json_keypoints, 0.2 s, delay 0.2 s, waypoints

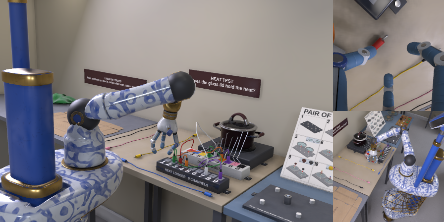R 449 -88 50, -2 15 -99, -8 98 16, 59, tips 0 -30 146, 36 20 147, -36 21 146. Base. Camera -822 -814 590, 84 48 -24, 50 -87 4
{"arm": {"points": [451.6, -107.0, 168.2, 452.3, -127.5, 43.5, 446.1, -49.5, 55.9], "thumb": [0.0, -30.2, 146.3], "index": [35.8, 20.3, 146.9], "middle": [-35.9, 20.6, 146.4]}, "base": [0.0, 0.0, 0.000]}

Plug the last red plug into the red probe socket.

{"arm": {"points": [457.1, -109.0, 172.9, 438.3, -131.2, 49.8, 474.6, -60.6, 57.4], "thumb": [0.0, -30.5, 146.5], "index": [36.2, 20.4, 146.9], "middle": [-35.6, 20.7, 146.9]}, "base": [0.1, -0.3, 0.000]}
